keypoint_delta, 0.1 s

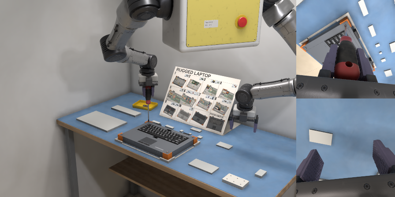R 429 709 1545, 6 98 17, 94 0 -34, 94. L -7 632 1802, 0 100 0, 99 0 13, 31. Base. Camera 829, 0 34 94, 100 1 0

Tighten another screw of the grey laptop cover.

R500500500501500499501499499 L502502499487500477511500522 B500500500
